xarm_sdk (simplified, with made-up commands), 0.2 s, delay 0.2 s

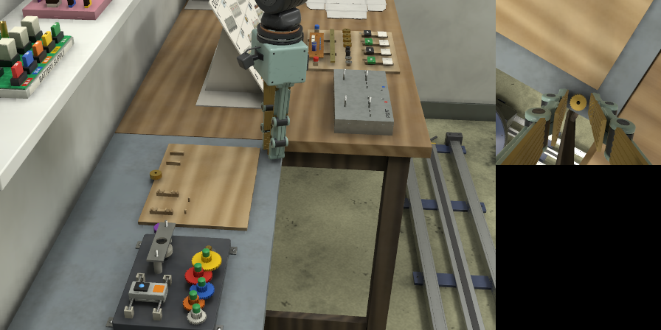R 620 -383 29, 3 2 -100, 39 -92 0, 33. Base. Camera 542 871 759, 9 -84 -53, -99 -10 0
arm.set_servo_cartesian([620.0, -382.9, 29.3, -179.7, -2.0, 22.8])
arm.set_gripper_position(157)
base.move(0.0, 0.0, 0.0)

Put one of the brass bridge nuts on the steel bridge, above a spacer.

arm.set_servo_cartesian([619.9, -382.8, 27.0, -179.9, -2.1, 22.8])
base.move(0.0, -0.1, 0.0)
